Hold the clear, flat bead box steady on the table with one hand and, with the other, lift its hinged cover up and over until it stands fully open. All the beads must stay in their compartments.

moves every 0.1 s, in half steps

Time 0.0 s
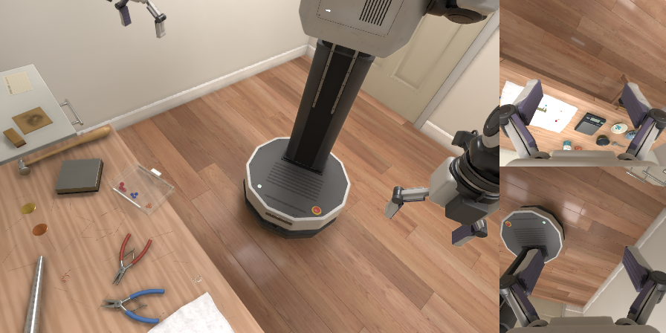C551 R442601443500600500409500541096e451519517 L584601308500600500591500459096e613512373

R503498503 L503498503
R507498490496504499500 L492500506502496504500
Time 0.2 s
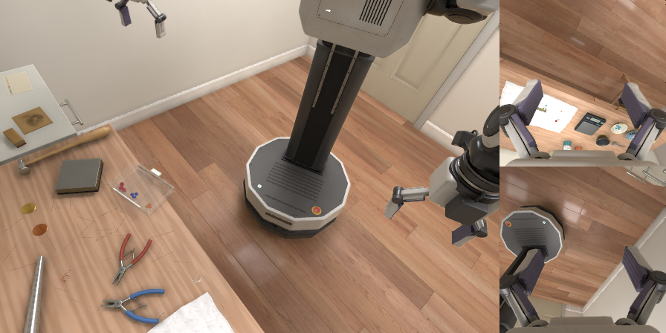C551 R442601443500600500409500541096e451519517 L583601308500600500591500459096e613512374

R515500470489510497500 L472500509503488508500
R526500447480518495500 L451502514507478515500
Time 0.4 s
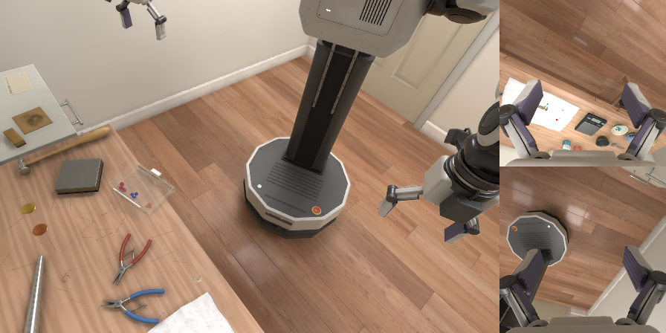C551 R444601439501600495411503545096e452517515 L580601309497600501593504464096e612513374

R533502431474522489500 L434502517510472521500
R535502426470526488500 L425502520513468524500
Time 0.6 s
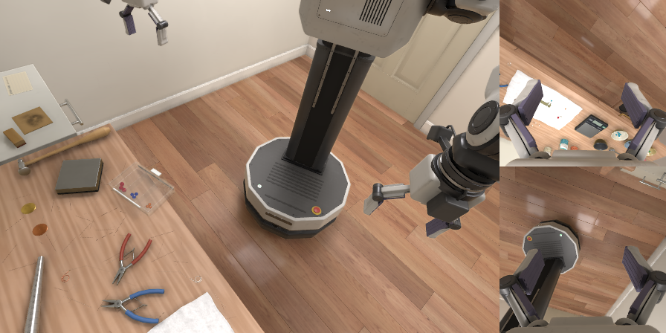C551 R447601432504599487415511551096e453513511 L573601311489599505596512474096e610514374

R535502426469528487500 L421502524513468524500
R534500430469528484500 L420502526515468525500
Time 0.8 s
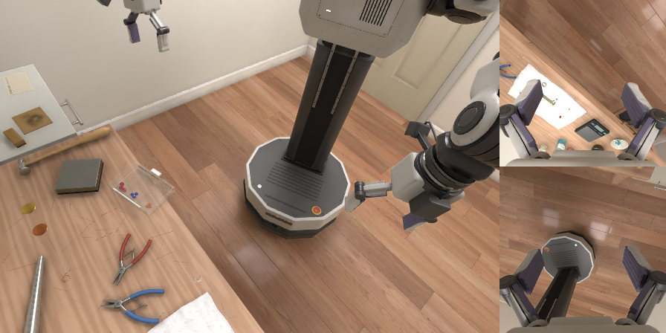C551 R450602424507597476421520558096e454510506 L564602313481598508597520486096e608516374

R531500436470526482500 L420500526517470525500
R528500439470528482500 L418500524519470524500
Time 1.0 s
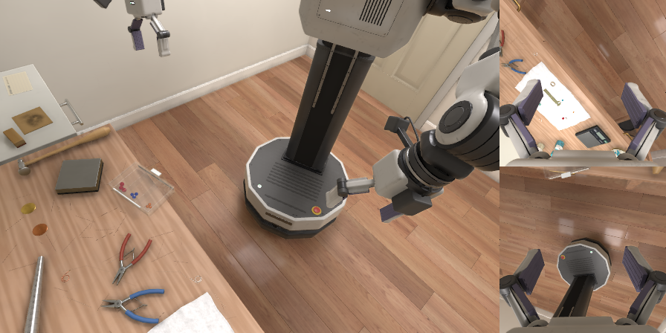C551 R452602418510594467428530562096e455509503 L556602316472596511596528497096e605517374

R527500443470528482500 L418500524520470525500
R526498447471528481500 L418500524520470525500
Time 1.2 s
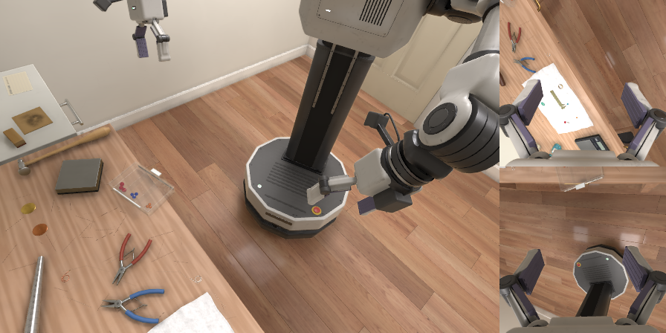C551 R455602412512589457436540566096e455509501 L548602318464592514593535509096e603520374

R523496450471528481500 L420500526523470525500
R522496454473530479500 L421496527525472524500
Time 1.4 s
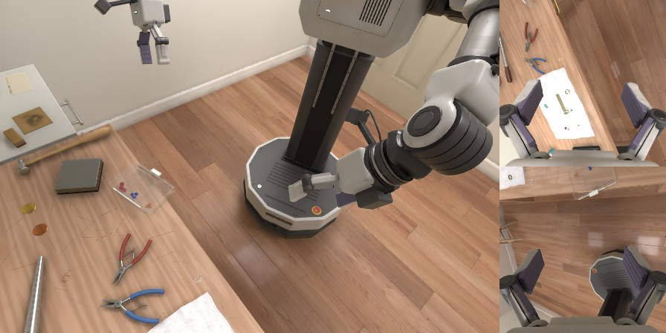C551 R457602406513584448445550567096e455509499 L539602320456588517589541521096e600522375

R520496459473530479500 L420496529525474524500
R519496463476530479500 L421496527526474522500
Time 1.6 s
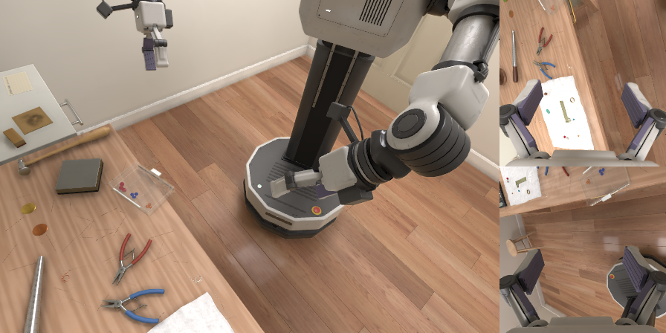C551 R458602402513579440457559568096e455509497 L531602323448583520583544533096e598525375

R518494467477530481500 L421496527527476523500
R516494471477532481500 L424496527529476525500
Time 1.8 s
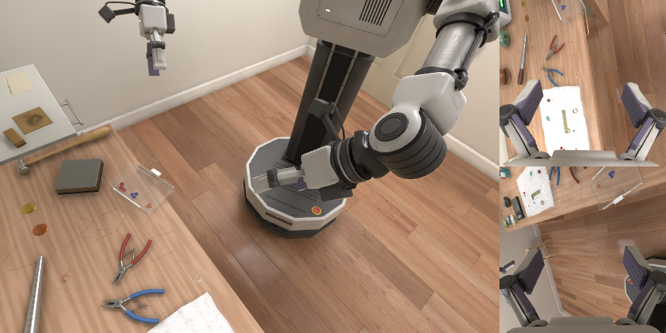C551 R459602398511573433468566567096e455509494 L523602325440577523577547544096e595528375

R516492474477532481500 L424496530530478523500
R515492478478532482500 L426494531532478522500
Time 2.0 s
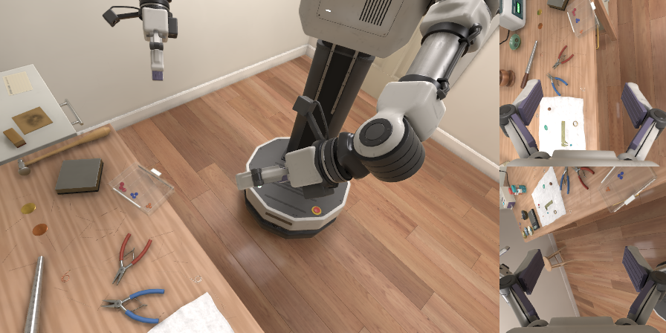C551 R461601395508568427480573565096e455509492 L515602328433570526570547554096e593532375

R514490483478534485460 L427492533532480522500
R511490483478534485460 L429492534532480522500
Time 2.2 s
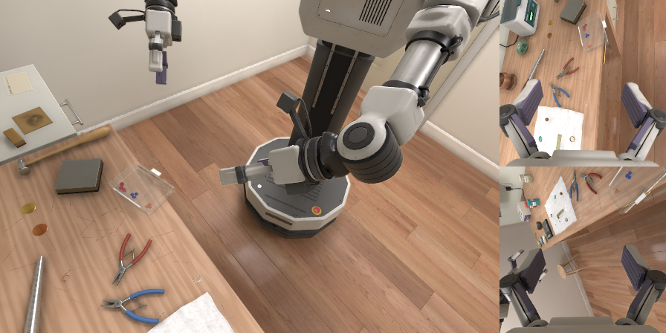C551 R461601393502562422492578562086e455508489 L508601331427562528563545564096e590535376

R510490484480534486460 L433492533533482521500
R508488486480534489460 L434490534534484522500
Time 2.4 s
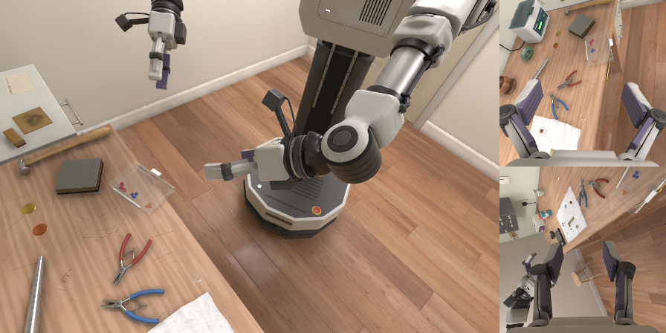C551 R462600391495557418503582557049e457507485 L500600335422554530556541572096e588539377

R507488490480536492469 L437490534534486522500
R505486491480536495500 L438490535536486520500
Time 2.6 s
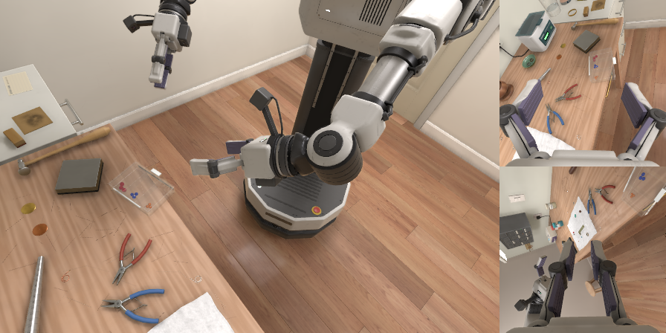C551 R462599389486551415512586550022e459506480 L494600338417545532550535579096e586543377

R504486493479536499500 L443488537536486520500
R503484494477536503500 L446486536537488519500
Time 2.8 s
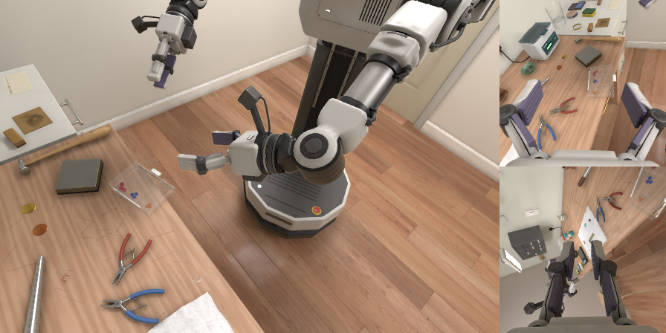C551 R462598389476545414518589542022e462504473 L488598341413535533544528585096e583547378

R503482494478536509500 L450488538537490519500
R503480494478532515500 L454488536537492519500
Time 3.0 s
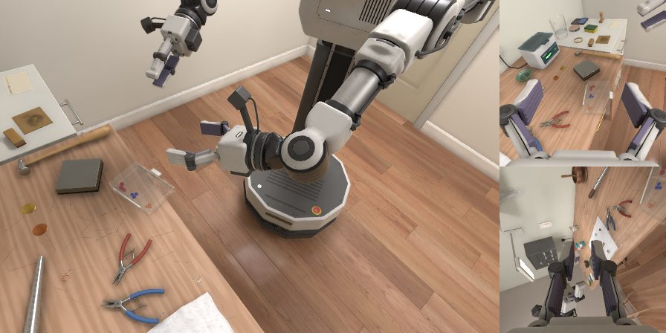C551 R462596388464538415519592533022e468502464 L482597345410526535540519590096e581551379

R504480493475530520500 L457488536537492519500
R504482493476524522500 L464488535534492516500
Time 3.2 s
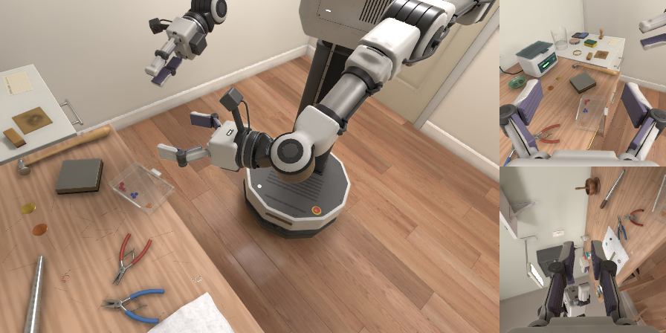C551 R462594387454528416516596524022e475502453 L478597348408516535537509593096e579556381

R506482494478518520500 L472490532529494514500
R506486497485510513500 L485492522519496510500
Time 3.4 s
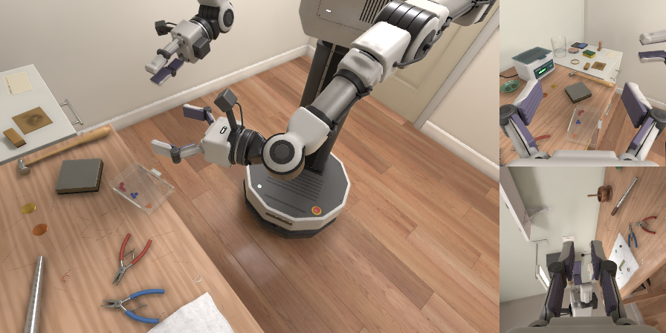C551 R463593387448520417511598516022e481504444 L475596350407509535535502594096e578558383

L495494511
L503494506503500503500
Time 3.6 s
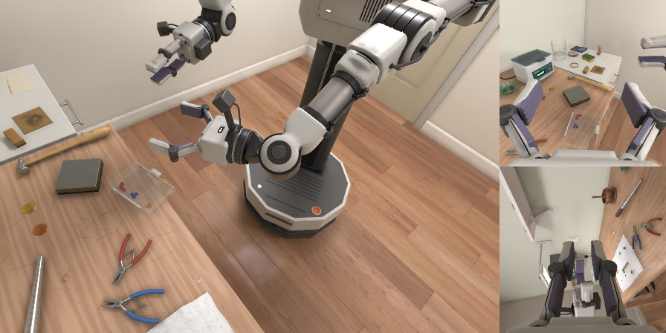C551 R463592387447518417510598515022e483505441 L474595351406507534534500594096e577559383

hold
R503498500
